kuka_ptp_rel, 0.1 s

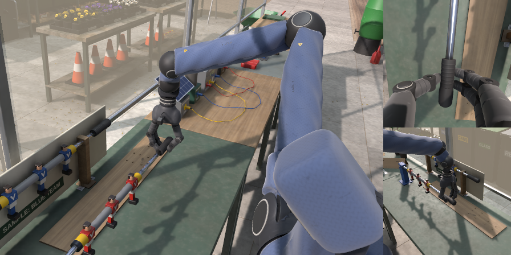R joints 14 131 -36 110 -58 32 117, 412 -798 995, 0 3 -100, 96 -27 0, 22, tips 0 -22 175, 15 22 178, -15 22 178. Torso joints 563. Base. Camera 309 392 1739, 0 -88 -48, -99 -6 10

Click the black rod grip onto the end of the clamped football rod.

PTP_REL {A1 -0.41, A2 0.36, A3 0.88, A4 1.09, A5 0.42, A6 -0.05, A7 1.49}
GRIP(7.4)
SET_thumb({thumb_x 0.0, thumb_y -0.4, thumb_z 1.0})
SET_torso({t1 -0.9})
